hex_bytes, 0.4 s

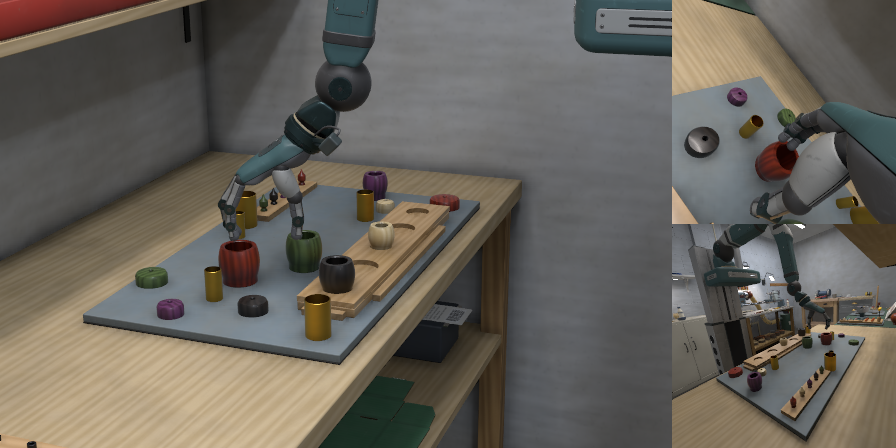R -110 521 1491, 0 100 0, -99 0 12, 72, tips 15 3 125, 24 90 125, 6 90 125. Base. Camera 623, -1 33 95, 100 2 0

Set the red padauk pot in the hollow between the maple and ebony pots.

7399C38677FD7F584F3F5800800800800800800800800800800800800
